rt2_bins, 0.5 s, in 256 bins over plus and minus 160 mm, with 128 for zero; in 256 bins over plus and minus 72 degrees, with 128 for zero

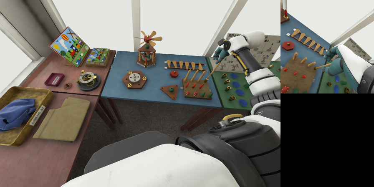R 437 -690 262, 0 -2 -100, 88 -48 1, 23, tips 15 28 124, 24 66 125, 6 66 125, -10 40 66, -21 39 60. Base. Camera 58 -30 732, 52 -18 -83, -32 -95 0

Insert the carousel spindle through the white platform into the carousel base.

0 129 93 130 127 121 103 192 128 128 128 128 128 128 128 128 128 128 128 128 128 128 128 128 128 128
